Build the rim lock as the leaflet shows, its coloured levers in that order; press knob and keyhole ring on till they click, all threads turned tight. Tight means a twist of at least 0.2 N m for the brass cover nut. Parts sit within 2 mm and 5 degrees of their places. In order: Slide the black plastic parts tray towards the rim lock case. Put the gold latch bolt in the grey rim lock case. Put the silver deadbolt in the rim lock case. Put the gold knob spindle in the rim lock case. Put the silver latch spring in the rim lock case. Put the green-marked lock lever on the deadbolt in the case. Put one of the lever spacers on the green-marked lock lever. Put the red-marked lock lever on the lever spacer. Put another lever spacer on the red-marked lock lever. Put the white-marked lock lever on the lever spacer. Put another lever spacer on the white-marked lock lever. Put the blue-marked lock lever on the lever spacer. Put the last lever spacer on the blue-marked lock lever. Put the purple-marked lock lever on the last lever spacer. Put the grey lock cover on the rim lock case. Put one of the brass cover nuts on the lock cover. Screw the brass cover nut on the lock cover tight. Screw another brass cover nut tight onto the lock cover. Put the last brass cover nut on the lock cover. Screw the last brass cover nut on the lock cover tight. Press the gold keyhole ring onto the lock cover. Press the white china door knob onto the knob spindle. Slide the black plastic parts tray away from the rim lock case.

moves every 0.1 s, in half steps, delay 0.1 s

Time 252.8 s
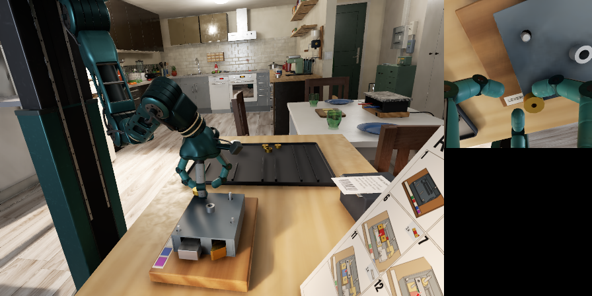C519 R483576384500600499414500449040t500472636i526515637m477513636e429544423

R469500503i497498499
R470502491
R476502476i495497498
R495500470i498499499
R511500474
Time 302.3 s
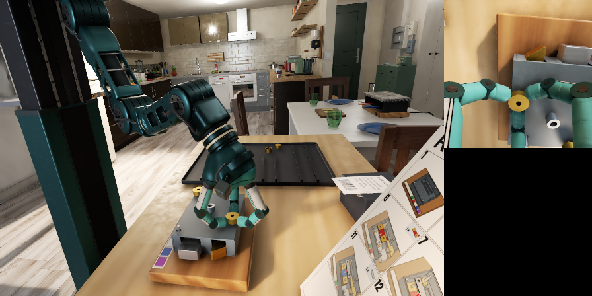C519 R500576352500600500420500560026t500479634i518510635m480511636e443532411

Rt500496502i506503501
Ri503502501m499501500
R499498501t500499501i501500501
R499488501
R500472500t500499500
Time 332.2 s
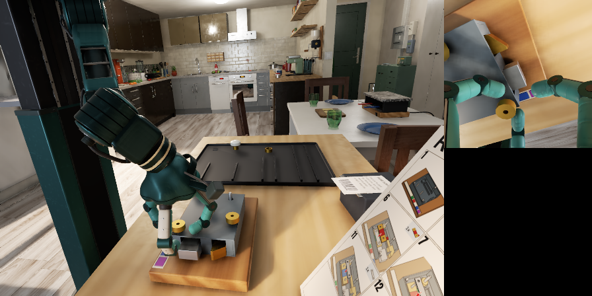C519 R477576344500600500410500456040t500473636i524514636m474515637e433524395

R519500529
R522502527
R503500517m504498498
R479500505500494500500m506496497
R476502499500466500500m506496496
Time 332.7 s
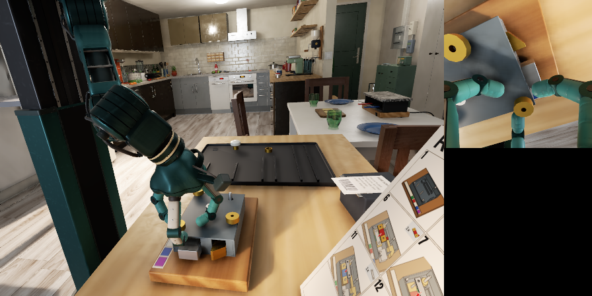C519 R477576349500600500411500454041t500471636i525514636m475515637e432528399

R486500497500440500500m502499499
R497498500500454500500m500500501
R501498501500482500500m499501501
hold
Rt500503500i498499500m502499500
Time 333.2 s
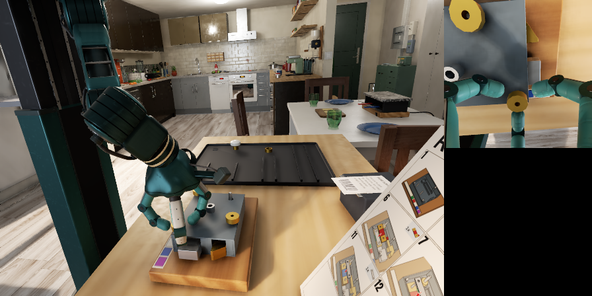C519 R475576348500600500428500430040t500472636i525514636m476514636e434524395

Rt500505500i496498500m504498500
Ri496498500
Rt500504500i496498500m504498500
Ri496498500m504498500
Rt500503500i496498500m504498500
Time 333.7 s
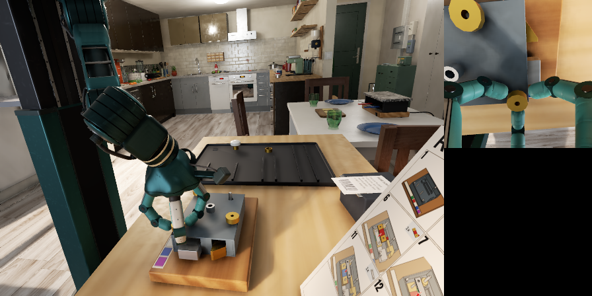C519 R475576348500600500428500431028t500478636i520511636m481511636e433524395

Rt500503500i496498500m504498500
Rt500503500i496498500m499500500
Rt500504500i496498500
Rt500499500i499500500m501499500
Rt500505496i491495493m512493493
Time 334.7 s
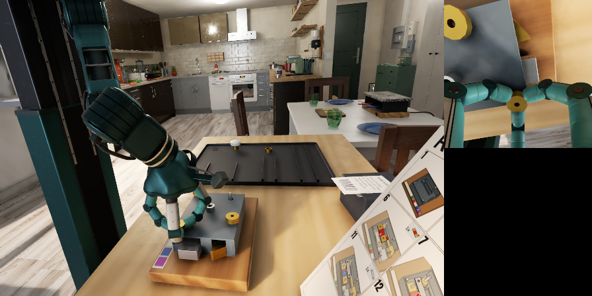C519 R475576348499600500410499457018t500483635i514508635m484509636e431529399

R499498501499612499500t500515490i480488482m523487480
R501498501499614499500t500517488i478487480m525486478
R504498501499606499500t500517487
R506498500497568500500m523487479
R506498497497528500500
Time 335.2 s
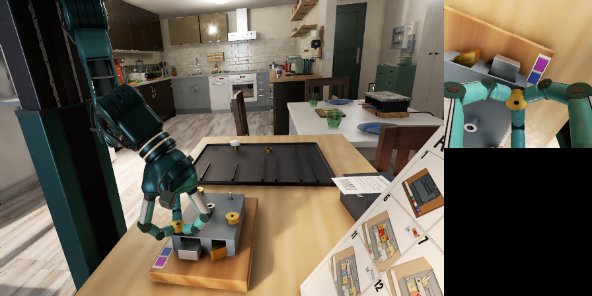C519 R475576349500600501409500542018t500481635i514508635m485508635e428538411

hold
hold
R501498496499540501500
R501498496499572501500
R500498497500556500500
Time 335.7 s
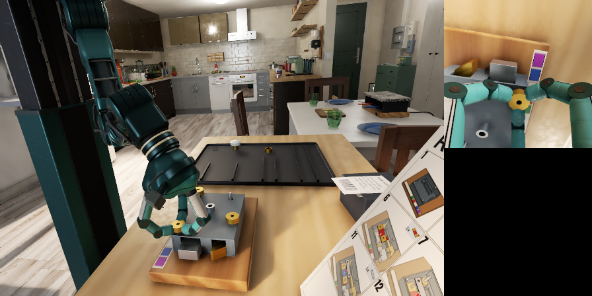C519 R475576348500600500425500566017t500484634i515509635m485509635e429539414

R500498500500524500500i476486479
R503498503500506500500
hold
Rt500511492i483490486m520489485
Rt500504498i493496496m508495496
Rt500499500i499500500m501500500
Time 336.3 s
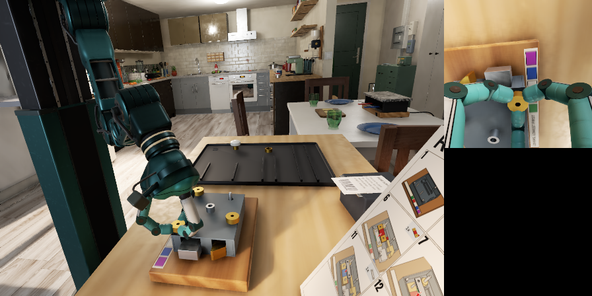C519 R475576348500600500431500573018t500484634i514508635m483510636e429539414

Rt500499500i501500500m501500500
Rt500498499i501500499m500500499
Rt500498499i501500499m499501499
R501502501t500494500i505503499m496502499
Rt500494501i506503499m495503500
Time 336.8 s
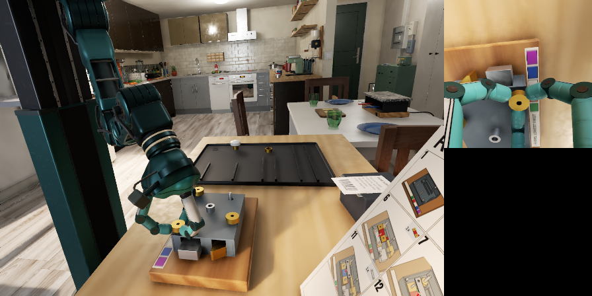C519 R475576348500600500432500573028t500478634i519511635m479512635e430539414

Rt500495502i506503500m497502501
Ri503502501m500500501
R500498500i500500501
R500486500
R500470500500498500500
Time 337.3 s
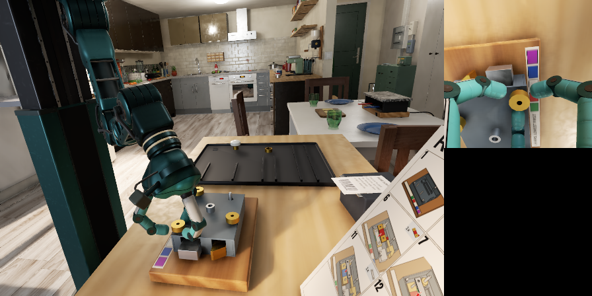C519 R475575348500600500432500573034t500475636i522513636m478513636e430539414

R500450500500492500500
R499442501500486500500
R500458500
R500484500
hold
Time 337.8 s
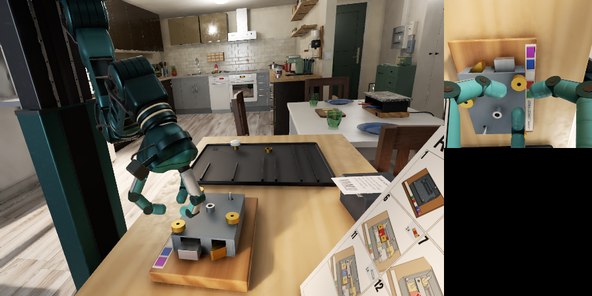C519 R475564348500600500427500568033t500475636i522513636m478512636e431537411

hold
R516500524501486501500t500498500i502501500m498501500
R532498550503470503500
R545498577503458503500
R555500592504452504500
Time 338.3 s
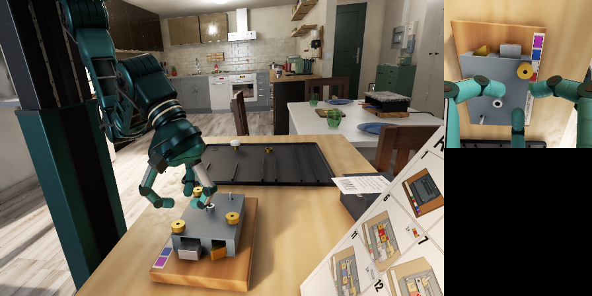C519 R481564358499600501416498554037t500473636i523513636m477513636e433538414

R560500602504450504500
R560502605504450501500
R558504606504450501500
R560504605504450501500
R558506606504452501500
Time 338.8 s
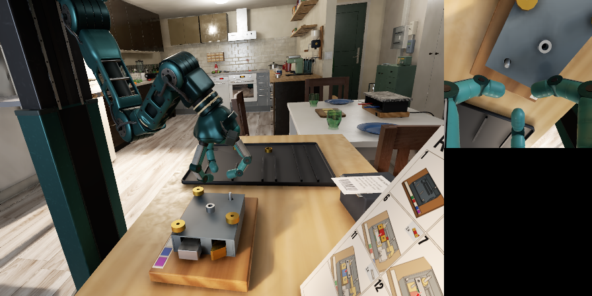C519 R497565386495600502401495510037t500473636i524514636m477514637e439540423

R557508608506454500500
R557510611506454500500
R556510609504452501500
R554510608503454500500
R553512609504454499500
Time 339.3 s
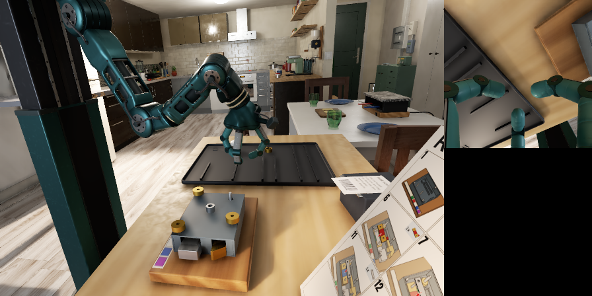C519 R512567415493600502406494467037t500473636i524514636m477514637e446539433

R553512609504454499500
R553514609503454497500
R551514611503454497500
R549516611503452497500
R547516612503452497500
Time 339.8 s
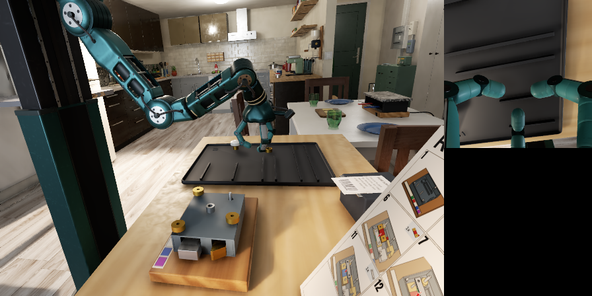C519 R526571444493600501429496430038t500473636i524514636m477514637e456535443

R544518612501452496500
R541518610503452494500
R539520604501452493500
R534520591501458493500
R527518579503462494500
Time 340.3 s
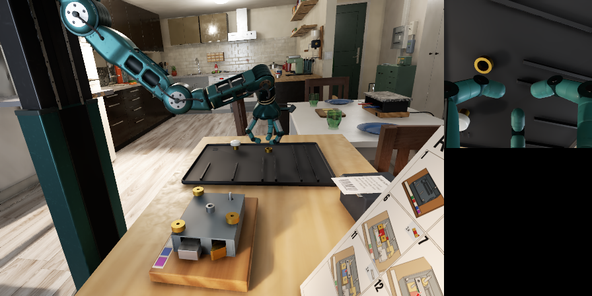C519 R536577473497600499465498406038t500473636i524514636m477514637e466527454

R518518559503470494500
R513518541501478496500
R506510520500488497500
R502502507
R500500500501500499500
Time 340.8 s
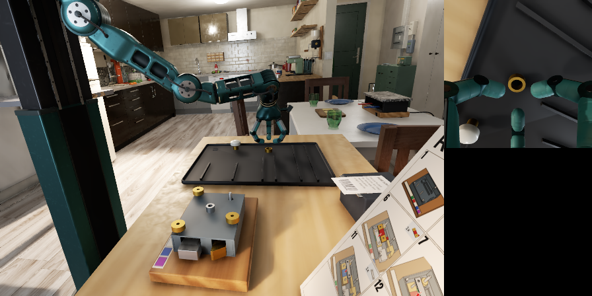C519 R539580482500600499482499402038t500473636i524514636m477514637e471522459

hold
R500502497
R500518497
R499534499
R500538500
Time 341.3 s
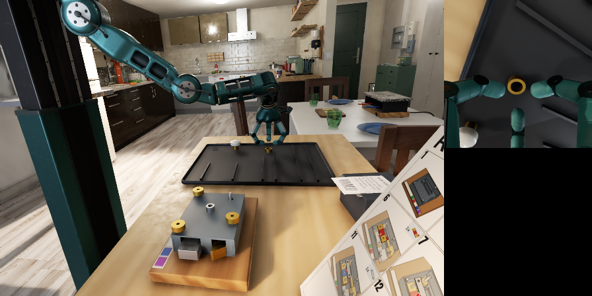C519 R539584482500600500482500402038t500473636i524514636m477514637e471522459

R500532500
R500522500
R500514500
R500506500
hold
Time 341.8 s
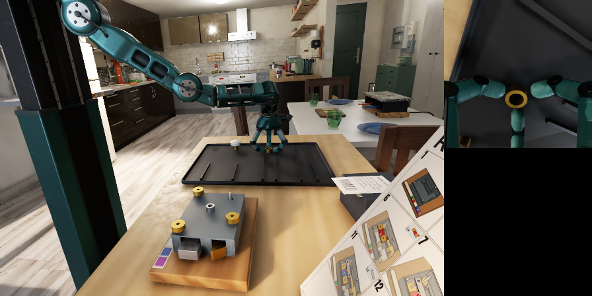C519 R539589482500600500482500402038t500473636i524514636m477514637e471521459

Rt500504500i498499500m502499500
Rt500506500i496498500m504497500
hold
Rt500503500i496498500m504497500
Rt500502500i496498500m504497500
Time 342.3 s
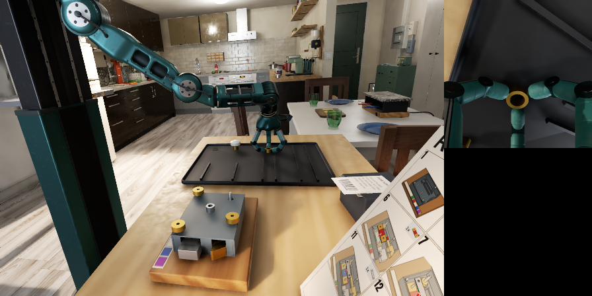C519 R539589482500600500482500402028t500478636i520511636m481511637e471521459

Rt500503500i496498500m504497500
Rt500498500i496498500m500500499
Rt500500499i498499499m503498498
Rt500505496i493496495m508495494
Rt500507496i492495494m510494494
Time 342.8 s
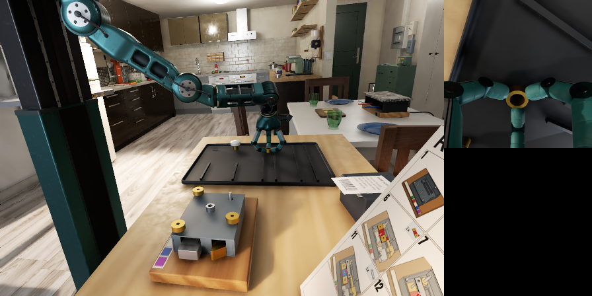C519 R539589482500600500482500402023t500479636i517510636m483510636e471521459

hold
R500494500m508495495
R500486500
R500478500
R500470500
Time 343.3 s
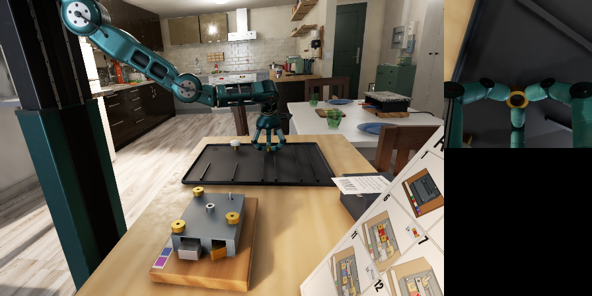C519 R539587482500600500482500402022t500480635i516509635m484509636e471522459

R500458500
R500452500
R500468500
R500488500
hold
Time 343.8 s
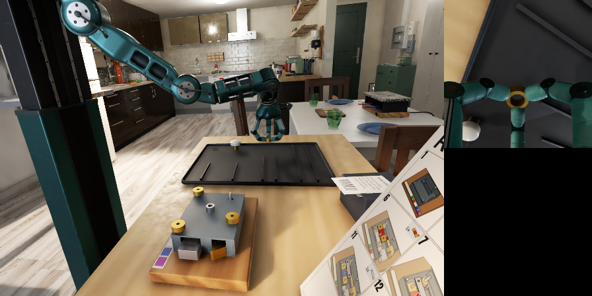C519 R539578482500600500482500402022t500480635i516509635m484509636e470522459

hold
R492488473501506501500
R485476444503512503500
R476472413501518504500
R468472394500524506500t500506497i492494494m509494494
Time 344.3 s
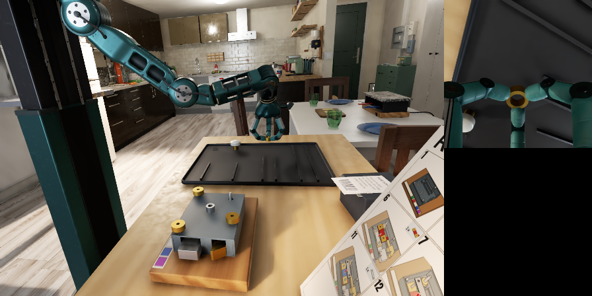C519 R537574472499600501474501403022t500480635i516509635m484509636e467526453

R463474386500526506500t500507496i490494493m510493493
R460476383501528504500i489493492m511492492
R458478382501528504500t500508496m511492493
R456478382499528504500m511492493
R454480381497528503500m511492493
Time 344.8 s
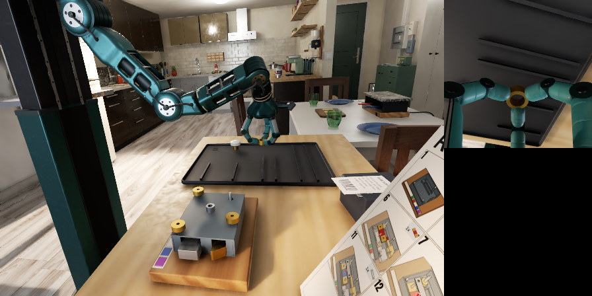C519 R526568441496600503451501413022t500480635i516509635m484509636e459532439

R453482382499528501500i489493492m511492492
R451484383499530501500i489493492m511492492
R451486383499530501500i489493492m511492492
R448488383499530501500i489493492m511492492
R447490385499528501500t500505497i493495495m507494495
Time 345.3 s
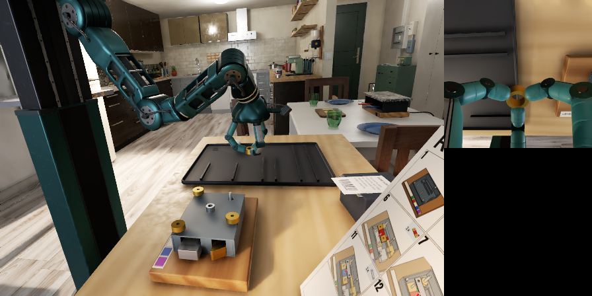C519 R512564409496600504429500430022t500480635i516509635m484509636e451534425

R447492385497530500500i493495495m507494495
R446496386496530499500i493495495m507494495
R443500386496532499500i493495495m507494495
R444506391496530499500i493494494m508494494
R447514402496528499500i493495495m507494495
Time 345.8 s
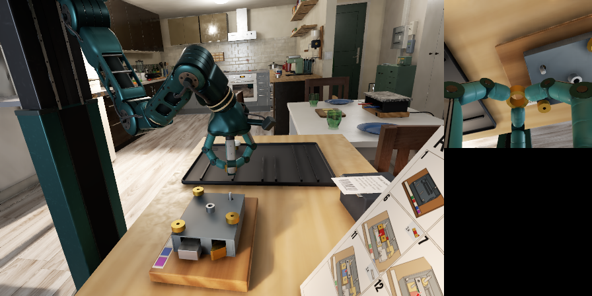C519 R498563379498600503412500452022t500480635i516509635m484509636e442533413

R453520416496526499500i493494495m508493495
R465526436496522499500i493494495m508493495
R474526455497516497500i493495495m507494495
R485518478t500506497i492494494m508493494
R494506492t500505498i493494495m507494495
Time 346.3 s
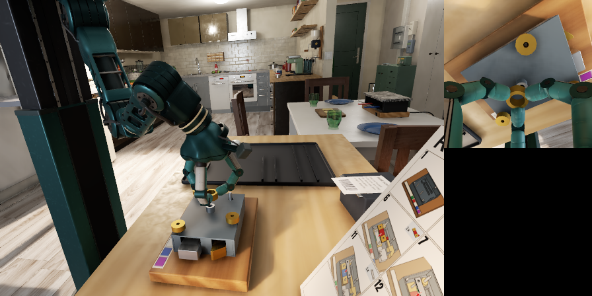C519 R489569363500600501405501468022t500480635i516509635m484509636e436533408

R500500500499500501500i493494495m507494495
Ri493494495m507494495
Rt500505497i493494495m507493495
Ri493494495m507493495
R500506500i494494495m507493495
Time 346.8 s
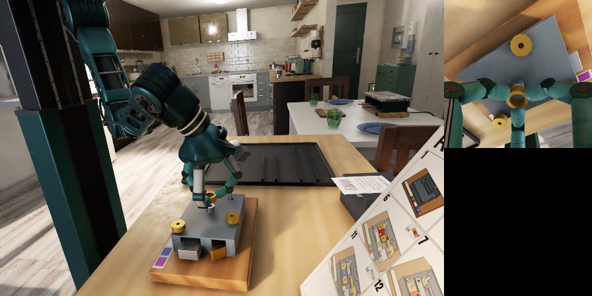C519 R489569363500600500405500468022t500480636i516509635m484509636e436533409

R500514500501500499500i494494495m507493495
R500514500i494494495m507493495
R500510500i494494495m507493495
R500510500i494494495m507493495
R500510500i494494495m507493495
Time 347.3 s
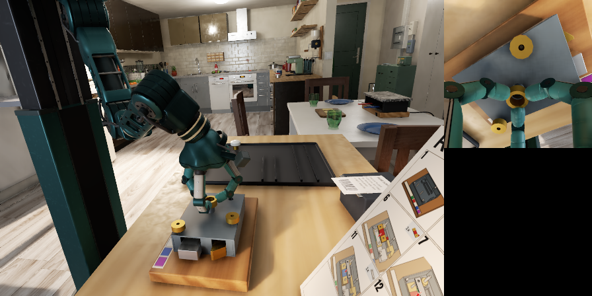C519 R489572363500600501405501468022t500480636i516509635m484509636e436534409

R500506500i494494495m507493495
Rt500506497i492493495m508492494
R500506500t500507496i491493494m509492493
Rt500508495i490492493m510491492
Ri490492493m510491492
R499504501i490492493m510491493
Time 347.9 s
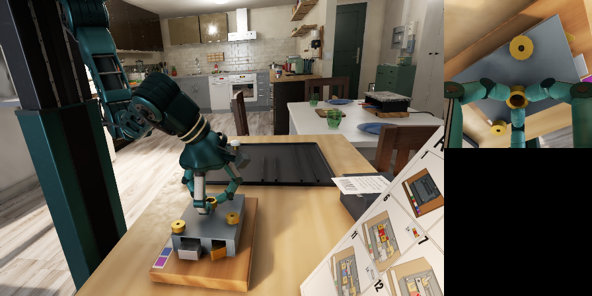C519 R489573363501600501405501468022t500480635i516510635m484509635e436534409

R497502500i490492493m510491493
Ri490492493m510491493
R499502499i490492493m510491493
R501500501t500505497i494494496m506493495
R501498504i494494496m506493495
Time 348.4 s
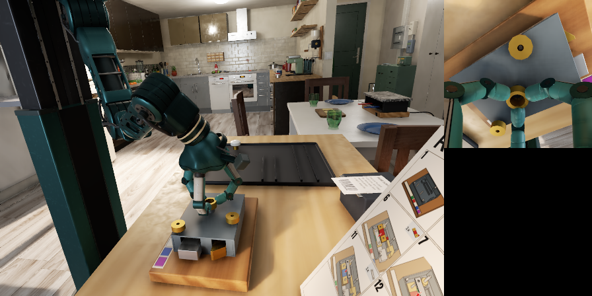C519 R489573363500600501405501468022t500480635i516510635m484509636e436534409

R500500503i494494496m506493495
R500504500i494494495m506493495
Ri494494495m506493495
Ri494494495m506493495
Ri494494495m506493495
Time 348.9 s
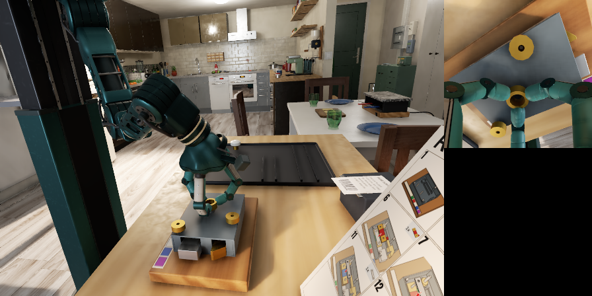C519 R489573363500600501405501468022t500480635i517510635m484509636e436534409

Ri494494495m506493495
Ri494494495m506493495
R500502500t500508495i490491492m511490491
R500508500t500512493i485488488m516487487
R500512500t500512492i484488487m516487486
R500514500i484488487m516487486
R501514501i484488487m516487486
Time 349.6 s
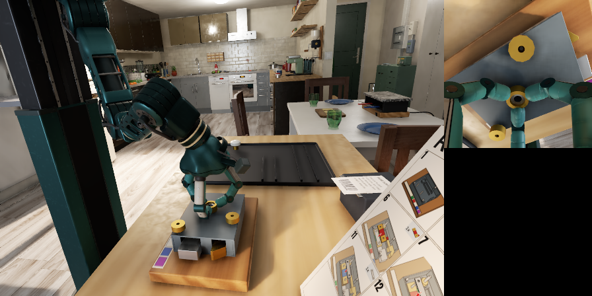C519 R489575363501600501405501468022t500480635i517510635m484509635e435534409

R501516501t500513492i483487486m517487486
R500520500t500515490i481486483m520485483
R500522500t500517489i479485481m522484481
R501522501t500518487i476486479m524486478
R501520501
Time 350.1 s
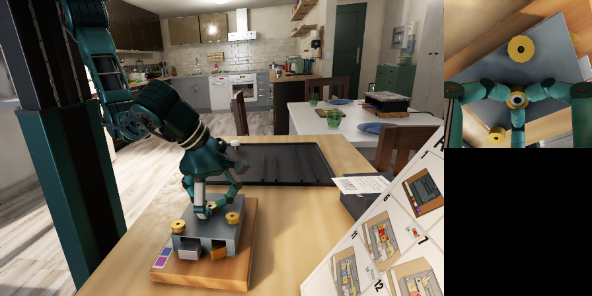C519 R489576363501600500405501468022t500480635i517510635m484510635e435534410

R501516501m524486479
R501510501
R501504501
R501498501
R501494501
R501492501
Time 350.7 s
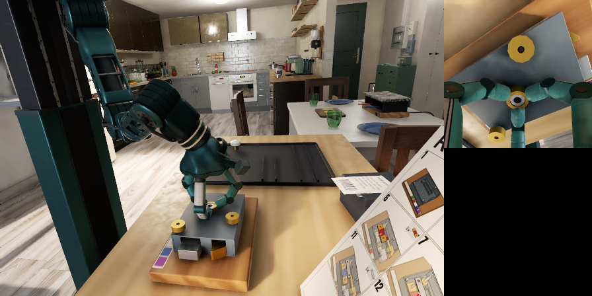C519 R489575363500600501405501468022t500480635i517510635m484509636e435535410

hold
R501492501
hold
Rm524486477
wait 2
R501496501
R501498501t500511493i485491489m515491489
Rt500501499i498499499m502499499
Rt500499500i501500500m499500500
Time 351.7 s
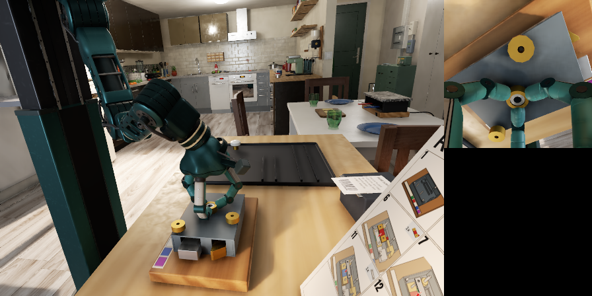C519 R489575363500600501405501468022t500480636i517510636m484509636e435534410

Rt500498500i501501500m499501500
Rt500498500i501501500m499501500
Rt500497500i502501500m498501500
Rt500495500i505503500m495503500
hold
hold
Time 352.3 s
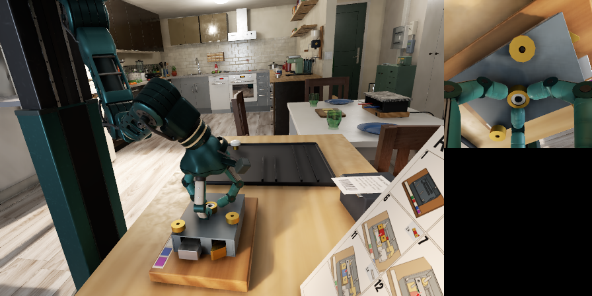C519 R489575363501600501405501468032t500475636i521512636m479512637e435534410

Ri501500500
R500494500t500500501
R500480500
R500462500
R500444500
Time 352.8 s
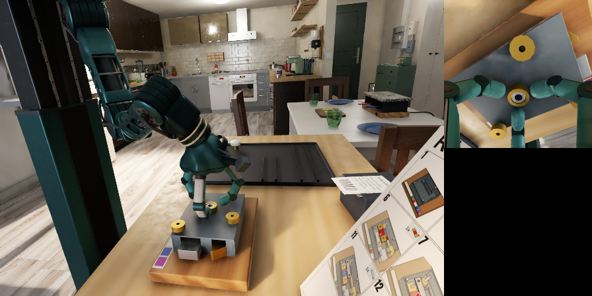C519 R489572363501600501405501468036t500473637i523513636m477513637e436534409

R500446500
R500470500
hold
R500500500
hold
R503500514500496500500t500495500i504502500m496502500
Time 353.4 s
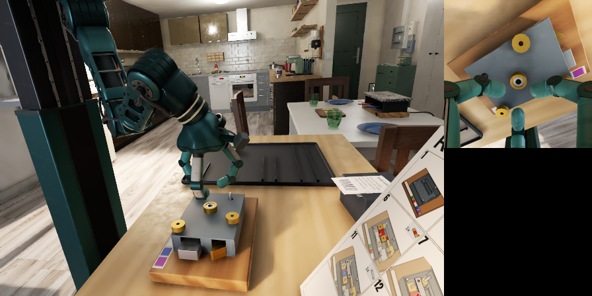C519 R489564363500600501405501468036t500473637i523513636m477513637e437532407

R513500544500488500500t500494500i505503500m495503500
R523502577500480500500
R529504603500474500500
R530506618500470500500
R530506624501470499500
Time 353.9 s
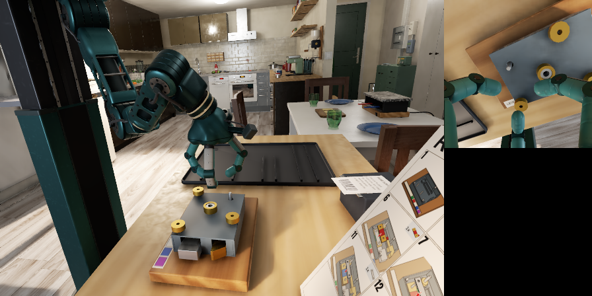C519 R494564381501600501412501453048t500468637i528516636m472516637e439537418

R529508625503470500500
R528508627503468500500
R525510627503468500500
R523510628503468500500
R521510628501466499500
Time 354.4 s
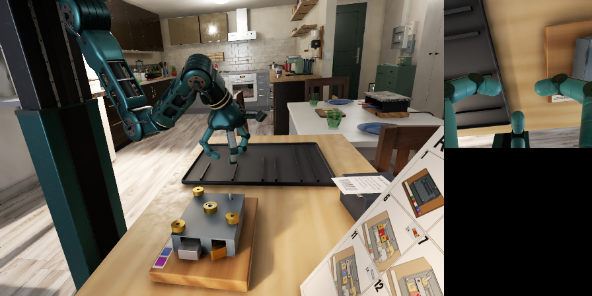C519 R501567415500600502429501430048t500467637i528516636m472516637e440543433

R519508627501466499500
R516508627501466501500
R515510628501466501500
R512510629503466500500
R511510630501466499500
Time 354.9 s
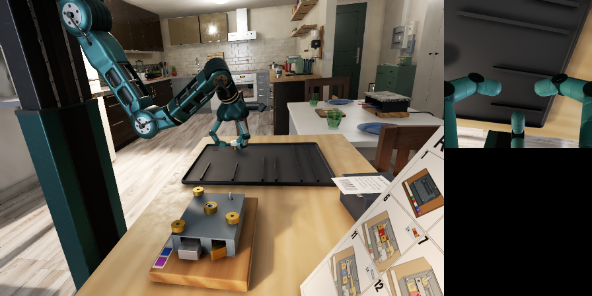C519 R506569449499600501454501411048t500467637i528516636m472516637e442544446

R509510629500466500500
R508512627500464500500
R505512619501466499500
R503514609501468499500
R502516590501472499500
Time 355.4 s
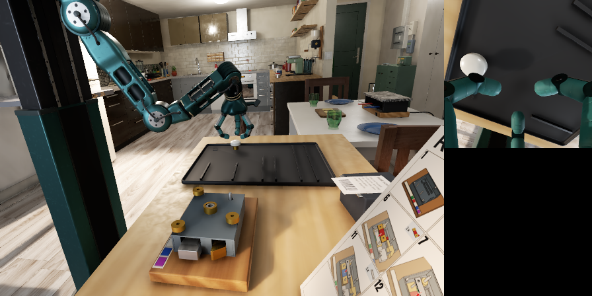C519 R508572483499600500485500401048t500467637i528516636m472516637e446542459

R501518571501478499500
R499516547500484500500
R499508521
hold
R499500499
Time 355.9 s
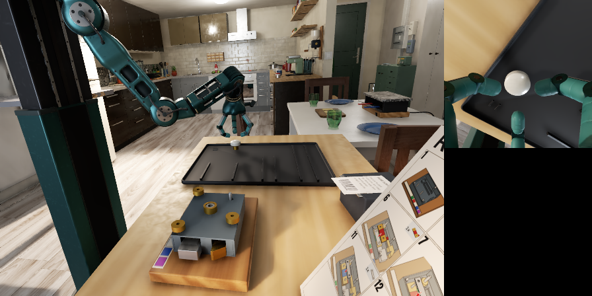C519 R508576496499600500500500400048t500467637i528516636m472516637e448540463

hold
R500508500
R500528497500500497500
R500540497
R500538497
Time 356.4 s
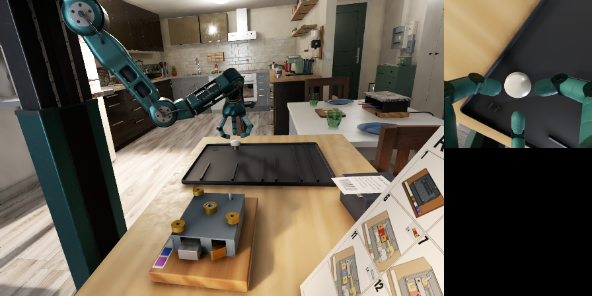C519 R508580496500600500500500400048t500467637i528516636m472516637e446541463

R500528500
R499520499
R500510500
R500504500
hold
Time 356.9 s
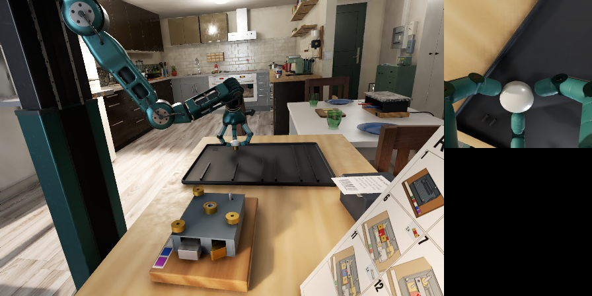C519 R508585496501600500500500400048t500467637i528516636m472516637e445542462

Rt500502500i498499500m502499500
Rt500505500i496498500m504498500
Ri496498500
Ri496498500m505497500
Ri496498500m505497500
Ri496498500m505497500
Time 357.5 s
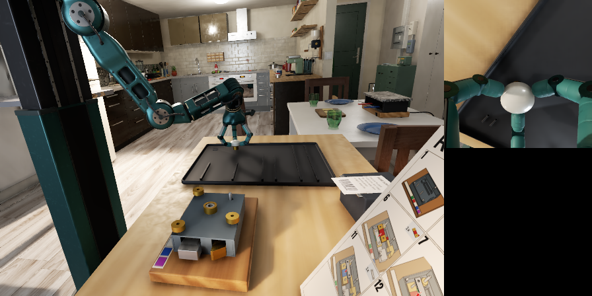C519 R508585496501600500500500400038t500472637i524514636m477514637e445542462

Rt500504498i496498498m504497497
Rt500512493i486492490m514492489
Rt500519488i477487481m523487480
Rt500520487i475485479m525486479
Ri476486481m524486481
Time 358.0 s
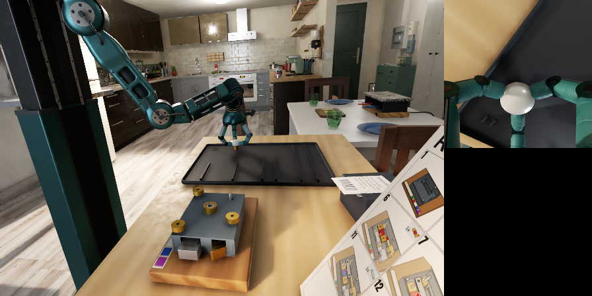C519 R508585496501600500500500400033t500474635i522512635m479512635e445542462

R500492500t500516491i479488485m521488486
R500486500t500513493i483490488m517490489
R500478500
R500470500
R500458500t500515492i481489487m518489488
